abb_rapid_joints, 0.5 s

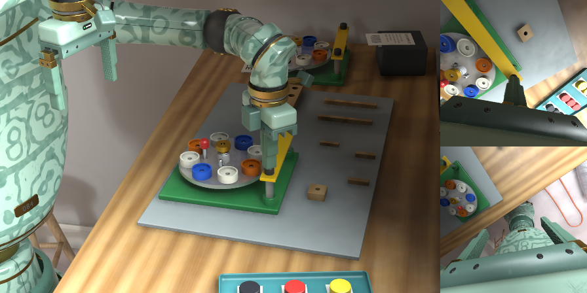R joints 137 12 -87 102 -90 113 -125, 349 12 294, 0 0 -100, 0 -100 0, 110. L joints 90 37 -68 87 129 -132 -25, 561 224 112, 1 0 -100, 87 -50 1, 0. Torso joints 267. Base. Camera 1135 -722 794, -50 70 -51, 82 57 -4
T_ROB_R: MoveAbsJ [137.0,11.6,-86.7,101.7,-89.9,113.1,-125.1], vmax, fine, tool0;
T_ROB_R: g_MoveTo 110.0;
T_ROB_L: MoveAbsJ [90.3,37.3,-68.0,87.1,129.1,-132.2,-24.7], vmax, fine, tool0;
T_ROB_L: g_MoveTo 0.0;
Set_torso [267.3];
Set_base [0.0,0.0,0.0];

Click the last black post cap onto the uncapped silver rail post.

T_ROB_R: MoveAbsJ [136.9,11.7,-86.8,101.8,-89.9,113.0,-125.1], vmax, fine, tool0;
T_ROB_L: MoveAbsJ [89.6,49.9,-66.3,99.1,135.1,-134.3,-23.2], vmax, fine, tool0;
T_ROB_L: g_MoveTo 30.0;
Set_torso [268.4];
Set_base [-0.1,0.0,0.0];
